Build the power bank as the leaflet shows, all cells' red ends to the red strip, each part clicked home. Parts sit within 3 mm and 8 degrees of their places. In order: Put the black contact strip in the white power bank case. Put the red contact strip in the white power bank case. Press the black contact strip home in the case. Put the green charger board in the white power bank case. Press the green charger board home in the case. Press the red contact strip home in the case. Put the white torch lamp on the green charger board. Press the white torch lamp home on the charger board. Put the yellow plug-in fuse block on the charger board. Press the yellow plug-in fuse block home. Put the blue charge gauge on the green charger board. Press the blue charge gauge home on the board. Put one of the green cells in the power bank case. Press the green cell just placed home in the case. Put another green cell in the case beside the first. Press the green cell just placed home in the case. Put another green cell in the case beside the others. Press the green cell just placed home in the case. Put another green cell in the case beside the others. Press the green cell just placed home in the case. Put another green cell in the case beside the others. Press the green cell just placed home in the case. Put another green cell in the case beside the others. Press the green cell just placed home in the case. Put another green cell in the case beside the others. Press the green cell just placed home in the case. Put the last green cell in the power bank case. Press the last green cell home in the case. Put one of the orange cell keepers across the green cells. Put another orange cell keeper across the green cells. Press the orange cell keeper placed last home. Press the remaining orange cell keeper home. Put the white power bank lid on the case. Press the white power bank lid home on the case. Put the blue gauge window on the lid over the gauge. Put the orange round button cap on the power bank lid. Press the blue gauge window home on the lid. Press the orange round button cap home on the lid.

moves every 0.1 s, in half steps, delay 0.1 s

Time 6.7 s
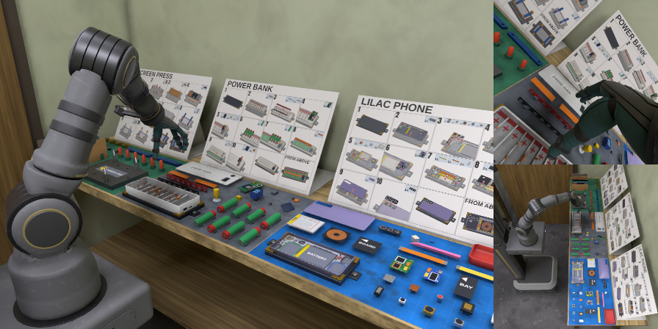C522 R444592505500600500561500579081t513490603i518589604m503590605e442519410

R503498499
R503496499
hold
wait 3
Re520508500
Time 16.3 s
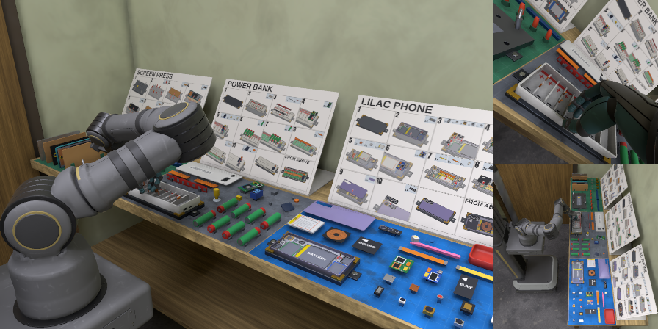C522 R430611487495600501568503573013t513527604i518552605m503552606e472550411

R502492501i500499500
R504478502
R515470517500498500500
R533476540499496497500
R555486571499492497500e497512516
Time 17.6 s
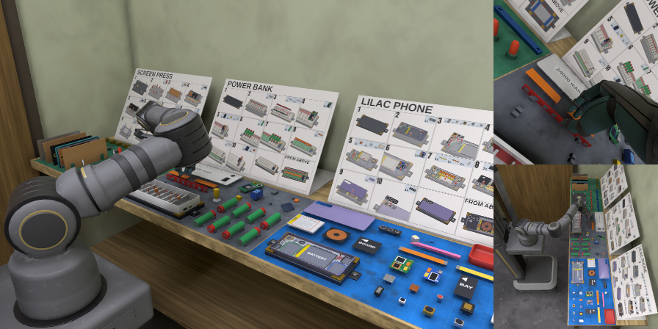C522 R452611515499600499561501579013t513526604i518551605m503552606e470556421

hold
hold
hold
R503508499
R501518498
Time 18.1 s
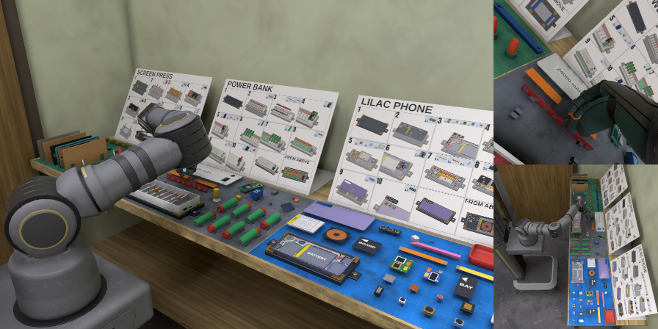C522 R452612516500600500561500579013t513526604i518551605m503552606e469557421

R501526498
R501526498
R500518500
R500508500
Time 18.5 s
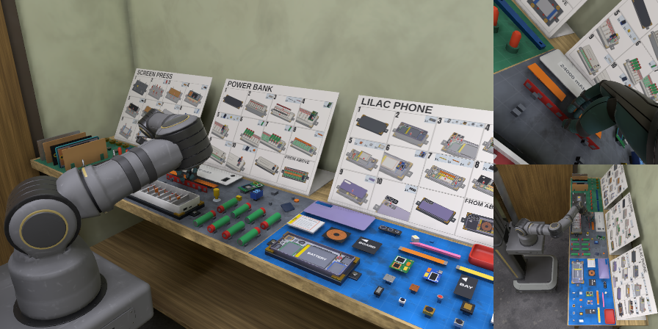C522 R452616515500600500561501579013t513526604i518551605m503552606e470558422

hold
hold
Rt500503500i500497500m500496500
Rt500505500i500495500m500494500
Rt500505500i500495500m500494500
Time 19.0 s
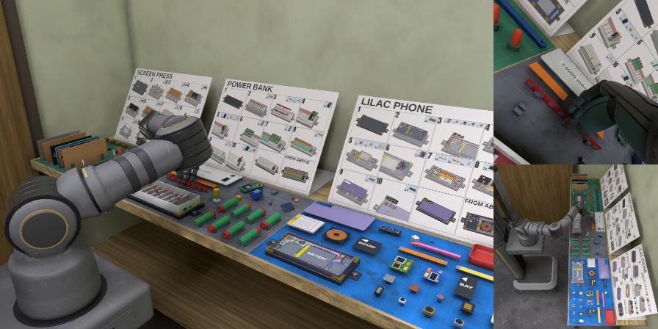C522 R452617515500600500561500579010t513528605i518550605m503550606e470558422

Rt500505500i500494500m500494500
Rt500505500i500494500m500495500
Rt500505500
Rt500502499m500498499
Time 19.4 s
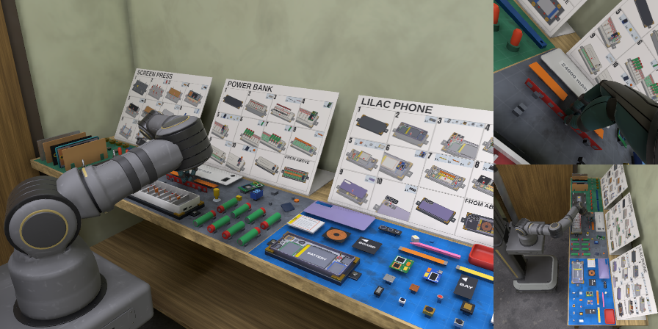C522 R452617515500600500561500579000t513533605i518544606m503544606e470558422

Rt500505498i499496498m501497498
hold
R501494498t500507498i500495498m500496498
R501486498
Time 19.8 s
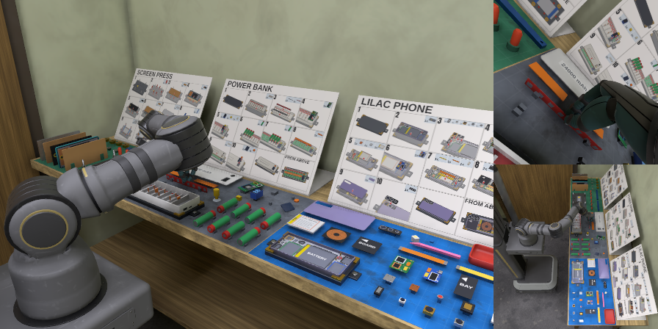C522 R452617516500600500561500579000t513533605i517543605m504543606e470558422

R501476498
R500472500
R500478500
hold
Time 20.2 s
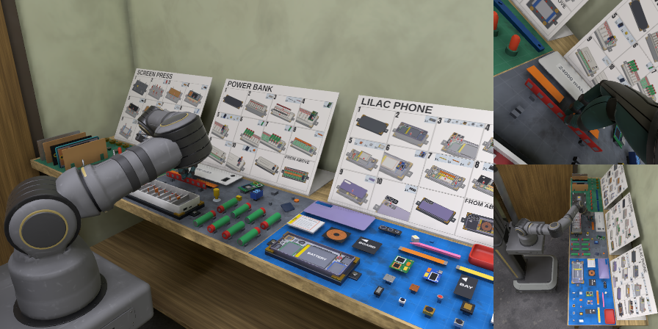C522 R452613515500600500561500579000t513533605i518542605m503543605e469557421

hold
hold
hold
R489476485503500497500e505492487
R477456466507498494500
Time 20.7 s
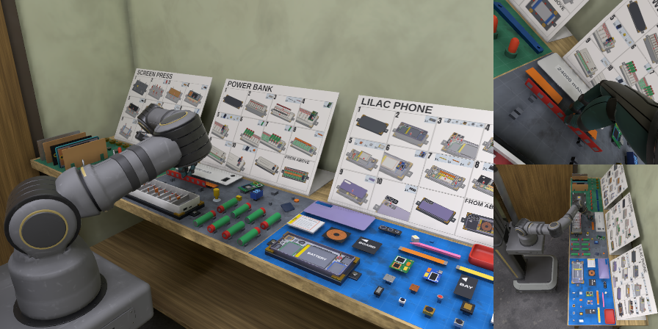C522 R452612515500600500561500579000t513533605i518542605m503543605e469556421

R457454443511498489500
R444472426514496487500
R444496428514496487500e507472464
R456514440511496489500e506486476
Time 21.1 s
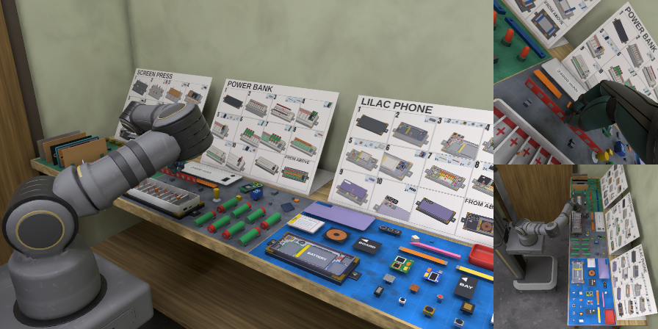C522 R445606506506600507560491580000t513533605i518542605m503543605e471551416

R472516464507498494500e504498491
R488510482
hold
hold
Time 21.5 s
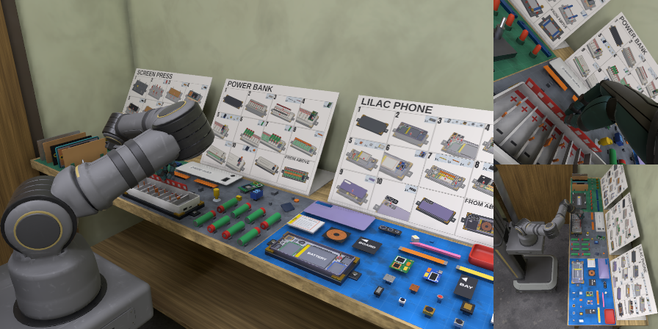C522 R440608500510599511558485580000t513533605i518542605m503542605e471549413

hold
R502506501502500505500
R504512500505498509500
R504518500
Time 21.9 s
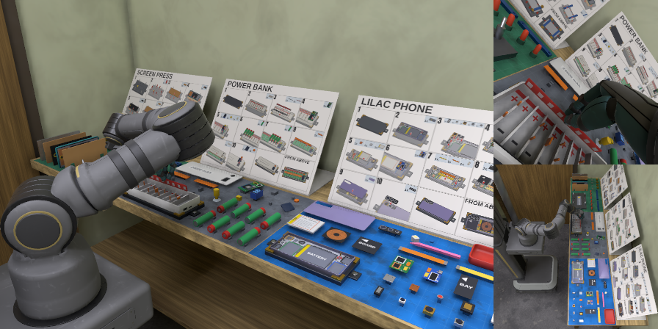C522 R440609500508599512558486580000t513533605i518542605m503542605e472550413

R504516500t501507498i499496499
R501512498
hold
hold
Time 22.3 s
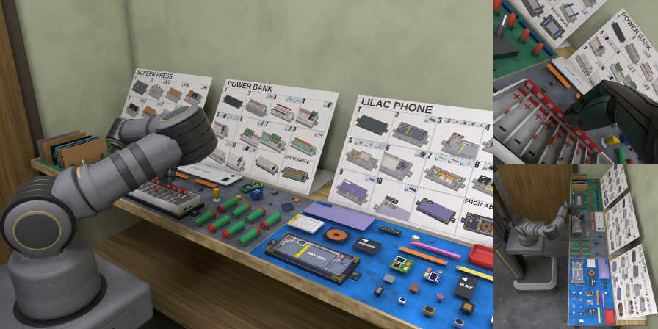C522 R441611500506599513558486580000t513533605i518542606m503542605e473551412

hold
Rt501506498i499497499m501498499
Rt500502500i500499500m500499500
Rt500499500i500501500m500501500
Rt500499500m500501500
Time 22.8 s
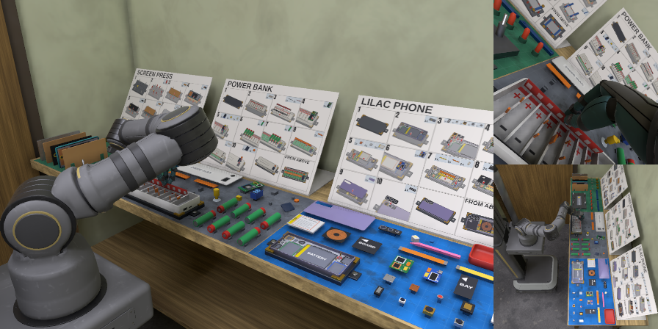C522 R441612500506599513558486580000t513533605i518542606m503543606e473551411

Rt500498500i500503501m500502500
Rt500498500i500504501m500503500
Rt500495499i500513501m500507499
Rt500496500i500509500m500507500
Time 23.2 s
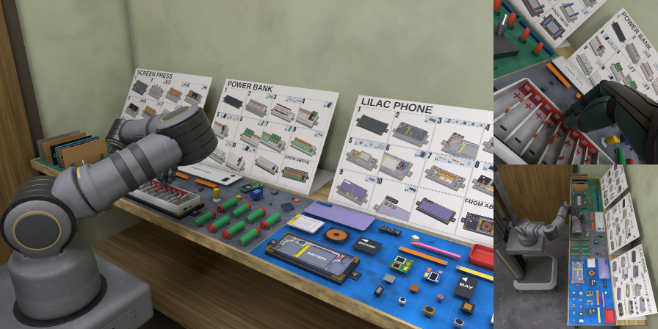C522 R441612500506599513558486580002t513530605i518544606m503545605e473551411

Rt500498499i500506499m500505500
Ri500501499
hold
R501492498503500499500
R502482494507502494500
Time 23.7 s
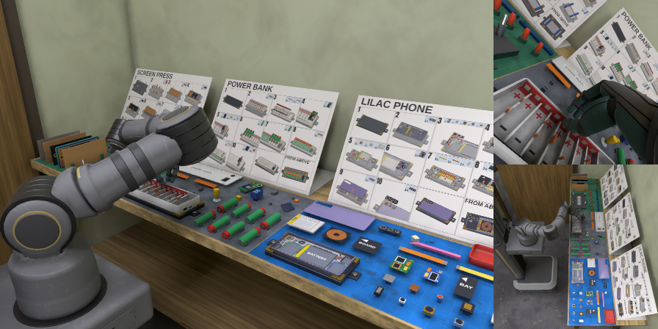C522 R441612500506599513558486580011t513527604i518551605m503551605e473551411

R506476485515504485500
R509476480523508477500
R508482482519506480500
hold
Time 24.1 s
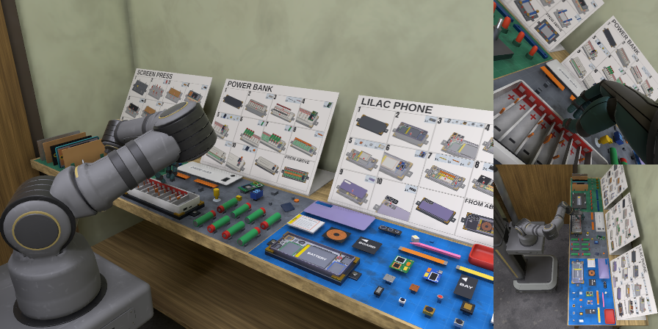C522 R442608499513597520558476578011t513527604i518551605m503551605e472549410

hold
hold
hold
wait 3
R502502501
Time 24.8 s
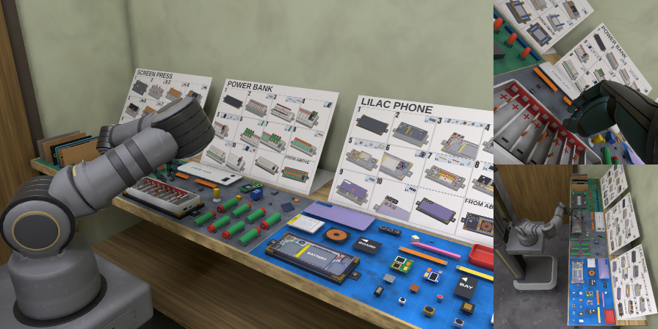C522 R442607497518595524558470575011t513527604i518551605m503551605e472547410

hold
hold
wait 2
Rt512503500i501511502m500504502
Rt532519493i502535499m500524505
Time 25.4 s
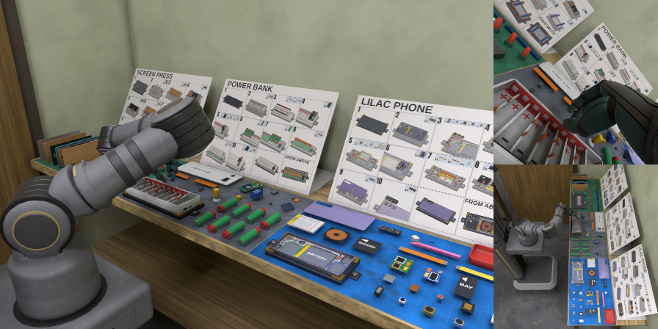C522 R442608498518595524558470575011t513527604i518551605m503551605e472547410

Rt540533481i504555487m500549499
Rt529544468i504552478m501566482
Rt504545463i502533480m501548481
Rt493530474i501515487m501524485
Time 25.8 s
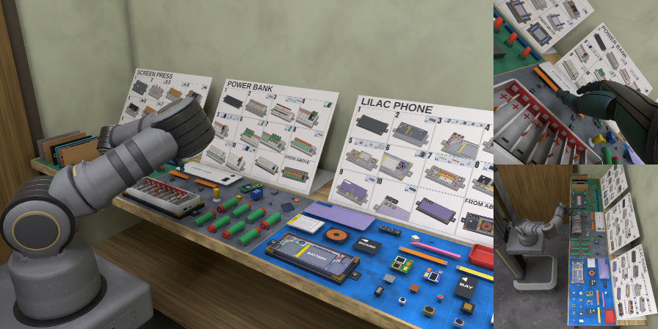C522 R442608498518595524558470575032t555557588i521603597m503600606e472547410

Rt493513489i500506494m500507493
Rt497500501i497495505m500499500
Rt498488508i492469520m499470514
Rt490477511i493441523m500428504
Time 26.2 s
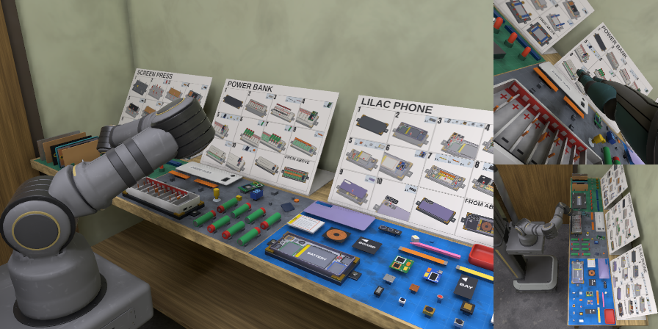C522 R442608498518595524558470575023t551584564i522617585m504623591e472547410

Rt480467506i496433512m501422474
Rt473464496m502448460
Rt481474494i500478497
Ri500495499
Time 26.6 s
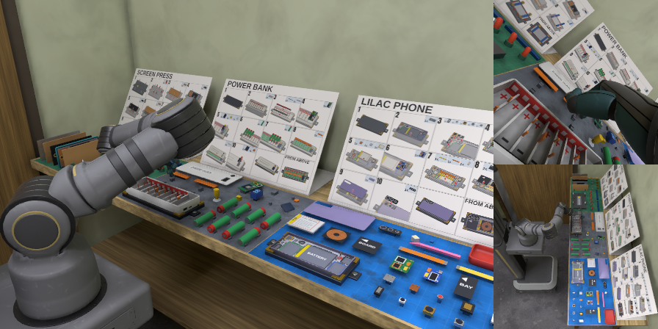C522 R442608498518595524558470575000t531553573i514549607m504540576e472547410

Rt495495499i500498500m500499495
Rt496497499m500500496
R500506500i500497499
R500512500501500498500
